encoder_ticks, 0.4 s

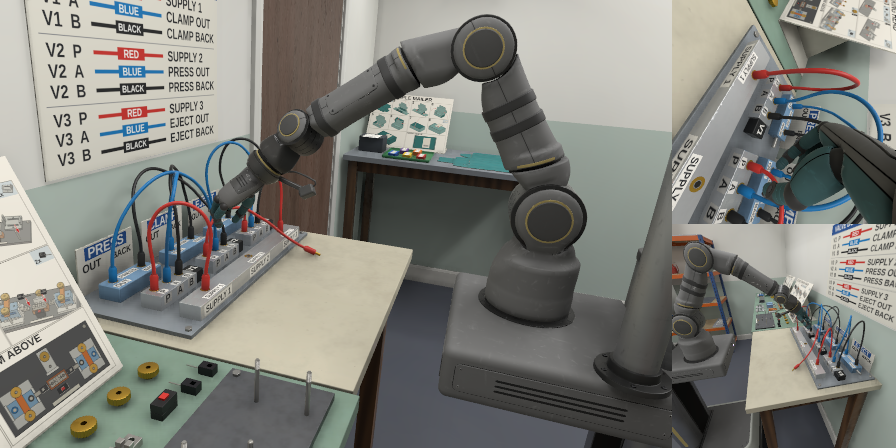R joints -1 22 0 103 34 15 -99, 592 21 113, 42 -42 -80, 56 82 -14, 10, tips 13 24 105, 13 56 105, 5 36 62. Torso joints 484. Base. Camera 173 791 402, 25 -92 -31, -96 -29 7
2038,2296,2051,3221,2435,2213,919,10,13,24,105,13,56,105,5,36,62,484,0,0,2048

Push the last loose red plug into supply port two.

2028,2370,1964,2994,2266,2707,878,10,13,23,105,13,56,105,6,36,63,483,0,0,2048
